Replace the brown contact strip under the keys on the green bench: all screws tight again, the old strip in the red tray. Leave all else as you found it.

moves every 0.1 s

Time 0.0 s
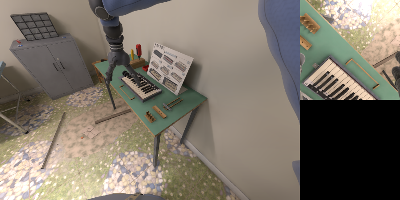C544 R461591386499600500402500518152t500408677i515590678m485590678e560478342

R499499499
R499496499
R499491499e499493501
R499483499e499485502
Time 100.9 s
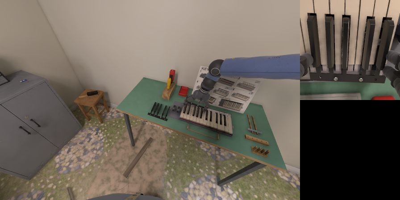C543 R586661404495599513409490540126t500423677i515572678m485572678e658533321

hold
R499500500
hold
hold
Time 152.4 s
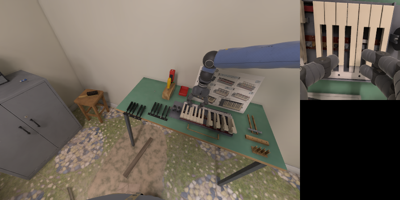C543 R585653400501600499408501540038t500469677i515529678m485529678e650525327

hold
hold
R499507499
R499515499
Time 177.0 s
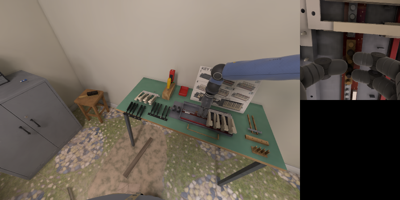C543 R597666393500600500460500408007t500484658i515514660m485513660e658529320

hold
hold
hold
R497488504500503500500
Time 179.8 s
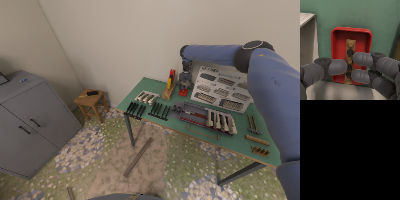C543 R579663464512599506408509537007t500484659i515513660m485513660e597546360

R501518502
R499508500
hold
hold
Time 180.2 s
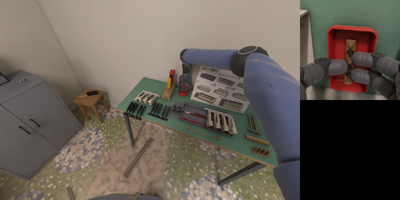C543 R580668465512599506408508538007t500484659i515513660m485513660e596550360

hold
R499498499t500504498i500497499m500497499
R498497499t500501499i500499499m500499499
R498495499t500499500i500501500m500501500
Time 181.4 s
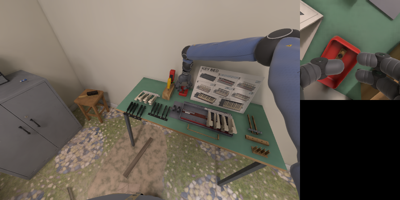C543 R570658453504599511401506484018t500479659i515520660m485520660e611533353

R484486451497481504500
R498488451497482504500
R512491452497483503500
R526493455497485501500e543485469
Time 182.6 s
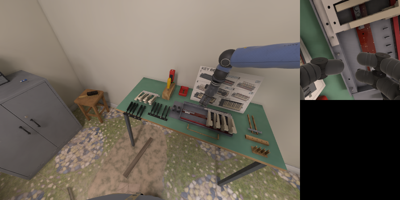C543 R605649400498600503430501428018t500479659i515520660m485520661e660521315

R543498470498492499500
R543498472499493499500
R545498474499493499500e531511457
R546499474499493499500e529515458
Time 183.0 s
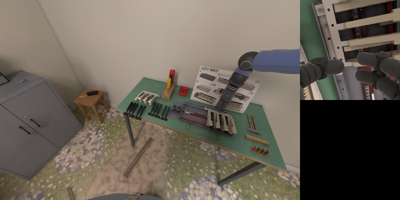C543 R625649388498600502440501420018t500479659i515520660m485520661e673522298

R546500474499493499500e525511459
R546499475499494499500e521506461
R545499476499494499500e519506462
R546499476499494499500e518507461
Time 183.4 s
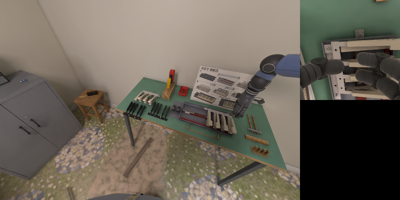C543 R646648377498600501448500414018t500479659i515520660m485520661e683525281

R546500476499494499500e516508463
R546501477499494499500e515508463
R545504477499494499500e513509466
R543513478500495498500e511513470
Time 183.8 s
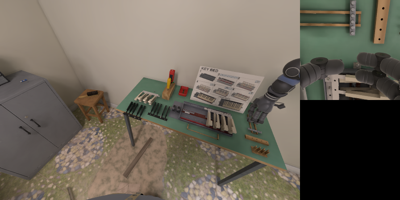C543 R668649366499600500457500410018t500479659i515520660m485520661e689528267

R538521481500497498500e510521476
R528525486499498499500e509527482
R517522492e505519491
R507513497
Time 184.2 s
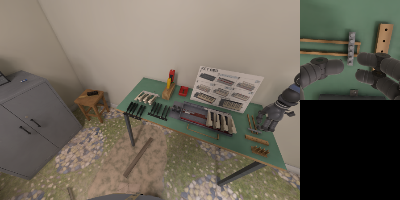C543 R681659360499600499460499408018t500479659i515520660m485520661e692536260

hold
hold
hold
R499510499
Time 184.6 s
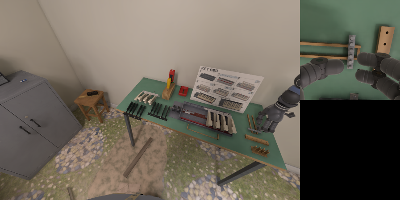C543 R682660360500600500460500408018t500479659i515520660m485520661e692536260

R499521498e503517496
R500525498e503522497
R500524499501501500500
R498518501
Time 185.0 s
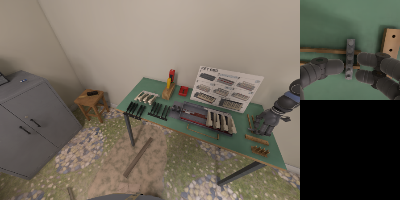C543 R682670359500600500459500409018t500479659i515520660m485520661e692542260

R498512500
hold
R499501501
hold
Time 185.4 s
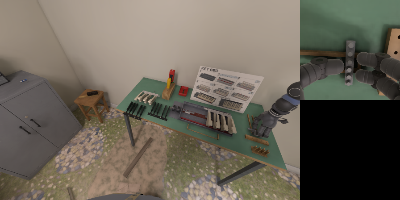C543 R682673359500600500459500409018t500479659i515520660m485520660e693544260

hold
Rt500506500i500495500m500495500
hold
Rt500505500m500495500
Rt500503500i500495500m500495500
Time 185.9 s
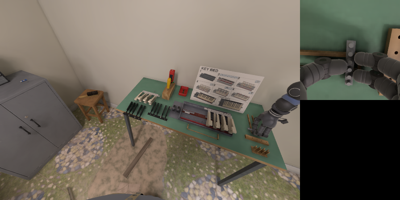C543 R682673359500600501459500409008t500485659i515515660m485515660e693544260

Rt500503500m500495500
Rt500499499i500501500m500501500
Rt500501498i500500499m500500499
Ri500499499m500499499
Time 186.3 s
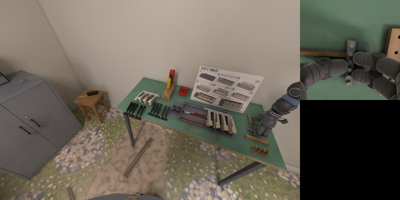C543 R682673359500600501459501409007t500485658i515514659m485514660e693544260

R499497500t500503498i500497499m500497499
R499491500m500496499
R499484501t500504498i500497499
R498478501i500497499
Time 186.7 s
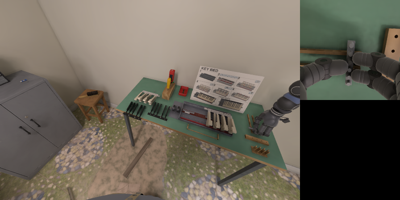C543 R682670359500600501459501409005t500485658i515513659m485513660e693543259

R498481500
hold
Ri500497499m500497499
R500500501
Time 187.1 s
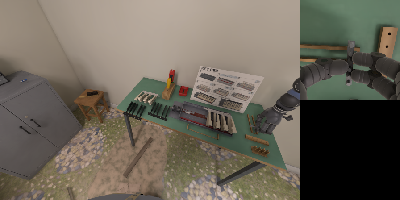C543 R682665359500600501459501409004t500486658i515513659m485513660e693542258

hold
hold
R493489503
R485479506e498492504
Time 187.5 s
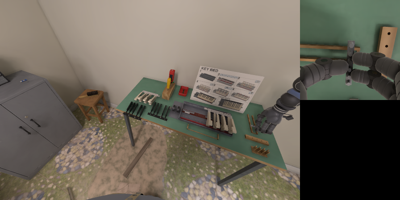C543 R681663359500600501459501409004t500486658i515512660m485512660e693541258

R471479512
R458483518
R453489520
R451493521e491493528
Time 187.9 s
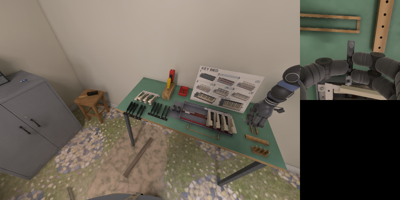C543 R665655366501600501459501409004t500486658i515512660m485512660e690536266

R451495521e489493531
R451495522e488495531
R450497521e487497531
R451496521e486498531
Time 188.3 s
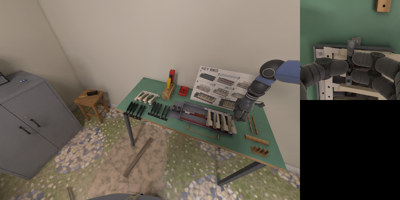C543 R643653375501600500459501409004t500486658i515512660m485512660e684532282

R451496521e485498531
R450498521e484499531
R451499521500499500500e482501532
R451500521e481502532
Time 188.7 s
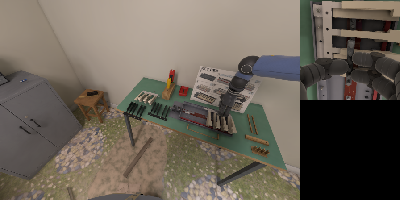C543 R621652384501600500460501408004t500486658i515512660m485512660e674531299

R450504520e480502531
R451508520500500501500e479505531
R456517518e481512528
R463527514e483515524
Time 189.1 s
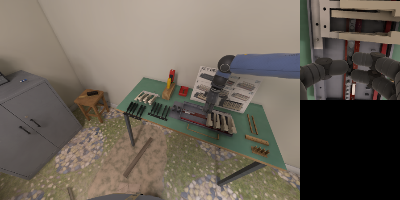C543 R600657392500600500460500408004t500486658i515512660m485512660e663533316

R477530508t500504498m500496498
R490526503
R498515501
hold
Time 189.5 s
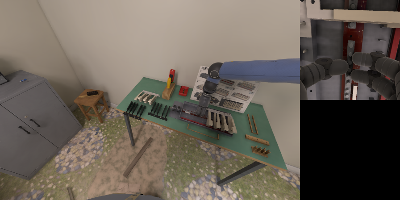C543 R594667394500600499460500408004t500486658i515512660m485512660e658538322

hold
hold
R505502497
R510506495500499500500
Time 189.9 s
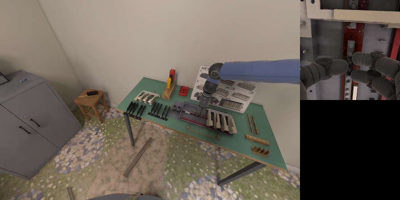C543 R595667394500600500460500408004t500486658i515512660m485512660e659538321

R509508495
R504509498
R501508499
R499507500
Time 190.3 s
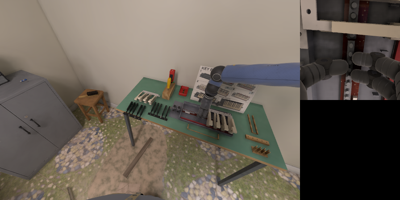C543 R597671393500600500461500408004t500486658i515512660m485512660e661540319

R499506500
R499505500
hold
R499501500
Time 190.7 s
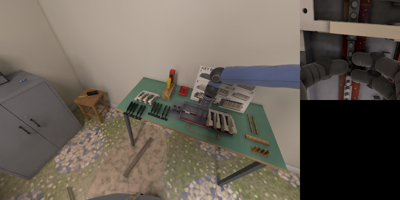C543 R597673393500600500461500408004t500486658i515512659m485512659e661542320

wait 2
Rt500502499i500498499m500498499
Rt500501500i500499500m500499500
R499500500t500498500i500502500m500502500
Rt500497500i500503500m500503500
Rt500495500i500505500m500505500
hold
Ri500503500
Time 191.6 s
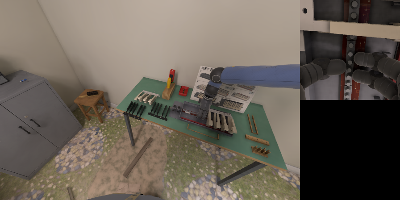C543 R597673393500600500461500408012t500482658i515516659m485516659e661542320

Ri500502500m500502500
hold
hold
R499495500i500500501
R499488500
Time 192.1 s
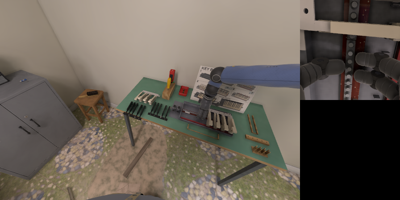C543 R597672393500600500461500408015t500481658i515518660m485518659e661541319

R499480500
R499474499m500500501e506485491
R499474500e505485492
R499479500e505489492
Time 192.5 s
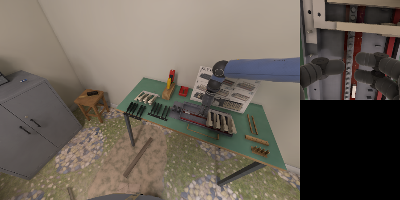C543 R597662393500600500461500408015t500481658i515518660m485518660e662536318

R499488499
hold
R499499501
Rt500500501
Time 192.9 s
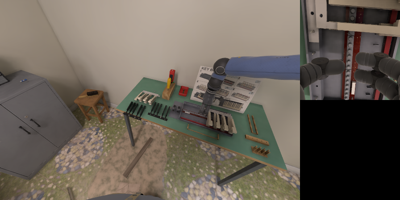C543 R597659393500600500461500408015t500481658i515518660m485518660e662534317

hold
Rt500497503i500503503m500503503
Rt500483514i500518514m500518514
Rt500459520i500544520m500544520
Rt500441515i500559514m500559514
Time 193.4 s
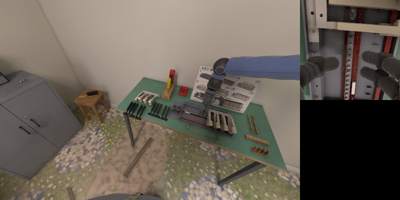C543 R597659393500600500461500408053t500462673i515537675m485537675e661534317

Rt500448504i500552504m500552504
Rt500471498
Rt500486496i500514497m500513497
hold
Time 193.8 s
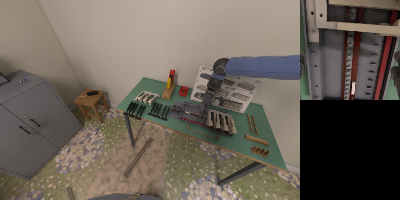C543 R597659393500600500461500408152t500411678i515589679m485589679e661534317

Rt500496499i500502499m500502499
Rt500499500
R495495502500502499500t500513500i500492500m500492500
R488486506499505499500t500513500i500488500m500488500
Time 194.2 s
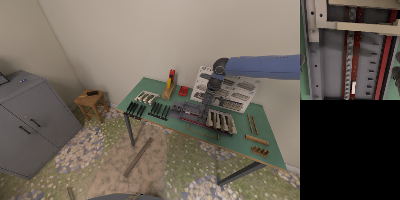C543 R597659393500600500459500409152t500411677i515588678m485588678e661533318

R476482512498510499500t500511500i500489500m500489500e485489514
R464484519498516497500t500507499i500489499m500489499e468479528
R456488524497519496500t500506500i500491500m500496500e460484535
R453491525497520497500t500506500i500496500m500496500e458492535
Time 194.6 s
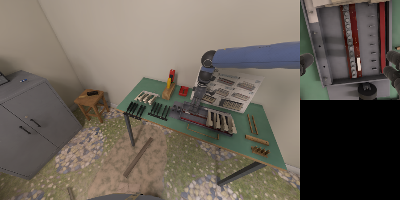C543 R582652400503600496440499420125t500425677i515572678m485573678e646527331

R453494525497521497500t500496500e454488533
R454495525497521497500t500499501i500497501m500494501e451491532
R453495525497520497500t500502500i500498500m500497500e450492529
R453495525497521497500t500502500i500499500m500500499e448492527
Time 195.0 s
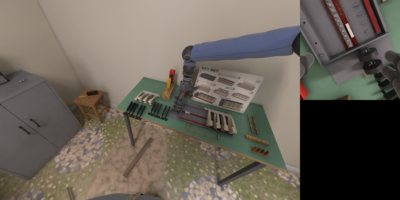C543 R562649411505599489418498443122t500425677i515570679m485570679e622522346

R453494526497521497500t500505500i500497500m500498500e449498525
R453496525497520497500t500500499i500500499m500500499e449498521
R454498525497520498500t500504500i500498500m500497500e451503519
R454499526497521500500t500500499i500501500m500501500e453507517
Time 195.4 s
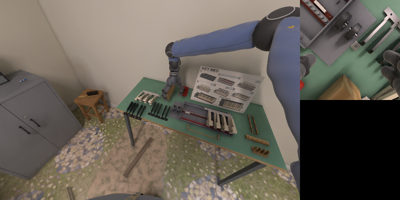C543 R541648422505598482404500472117t500429677i515569678m485568678e597522356

R454500526497521500500i500501500m500501500e453507514
R454500525496520500500t500499500e452513513
R453500524496520500500e452512510
R453501525497521500500e452514508
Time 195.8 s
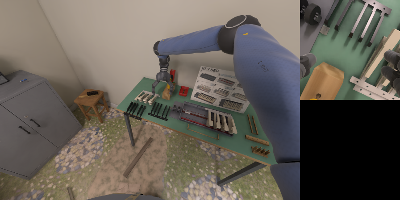C543 R520648432497597475400499505118t500429677i515569678m485569678e571527362

R453503525497521500500e450522507
R455508525496520500500e445526505
R463511521497517500500e453523502
R474515514499511500500e472520500
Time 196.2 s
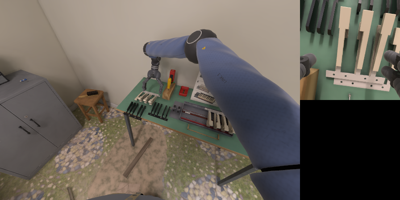C543 R501650442489595471406500534118t500429677i515569678m485569678e544538364

R486513508500506500500e490511500
R495507503
hold
hold
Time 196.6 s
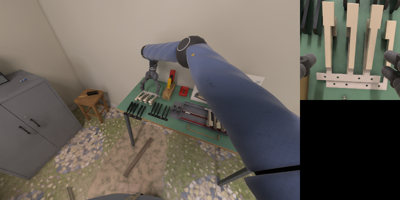C543 R497654444487595471408500539118t500429677i515569678m485569678e539542364

hold
R497512498
R496523494
R496523493
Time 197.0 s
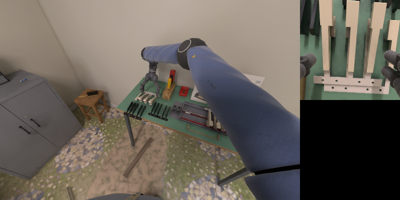C543 R497659443487595471408500539118t500429677i515569678m485569678e541545364

R497517496
R497509498
R498503499
hold
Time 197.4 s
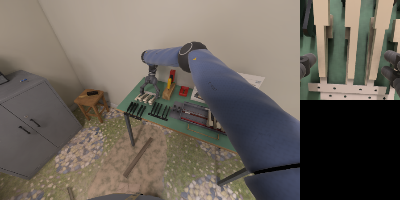C543 R496664442487595471408500539118t500429677i515569678m485569678e542547365

hold
Rt500505500i500496500m500495500
Rt500506500i500495500
Ri500495500m500494500
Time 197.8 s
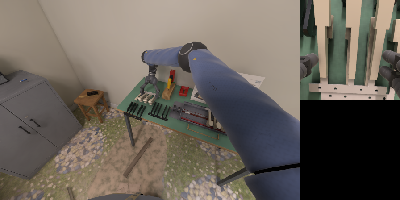C543 R496664442487595471408500539110t500433677i515566678m485565678e542547365

Ri500495500m500494500
Rt500499500i500495500m500494500
Rt500497500i500495500m500500501
Rt500504500i500498500m500497500
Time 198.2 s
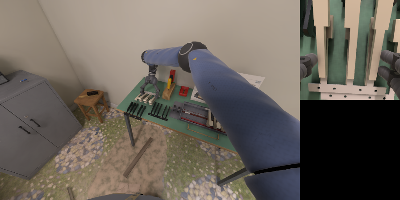C543 R496663442487595471408500539109t500431677i515562678m485563678e542547365

Rt500510501i500496501m500494501
Rt500515501i500493501m500490500
R499497501t500513501
R500494502t500514500i500490500m500488500
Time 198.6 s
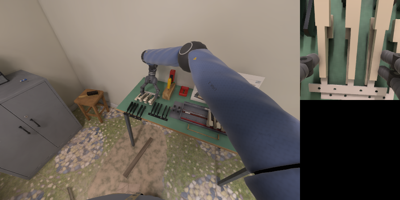C543 R496663442487595471408500539105t500434677i515562678m485562678e542547365

R500491503
R500490503t500513500
R500488504
R501487504
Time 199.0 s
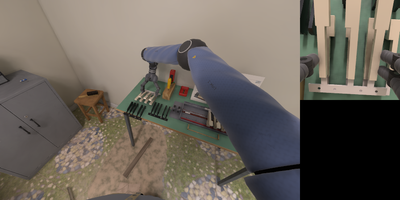C543 R497658444487595472408499539105t500434677i515562678m485562678e541545364

R500491502
hold
hold
hold
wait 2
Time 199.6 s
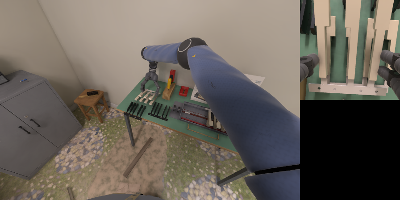C543 R497657444487595472408499539105t500434677i515562678m485562678e540544364

R498488500
R497474498500500499500
R497463492501500499500
R500460486503500498500e539457497
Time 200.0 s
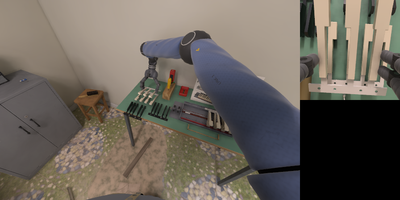C543 R496647442488595472408500539105t500434677i515562678m485562678e544536364

R517467481504500498500e558455495
R532479477503500499500e571463492
R541487476503500499500e574472489
R543492476503500499500e569478487
